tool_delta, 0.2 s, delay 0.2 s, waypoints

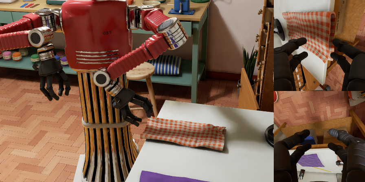R -343 709 1313, 19 95 -25, 50 12 86, 40, tips 18 -28 146, 18 28 146, -18 28 147, -18 -28 147. L -10 839 1331, 67 71 -22, -68 70 21, 55, tips 18 35 146, 18 -35 147, -18 -35 147, -18 35 147. Camera 1699, -2 47 88, 100 4 0

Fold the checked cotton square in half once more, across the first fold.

R501498499500499500499t500501500i500500500m500499500r500501500 L501502499500500500501t500501500i500500500m500500500r500500500
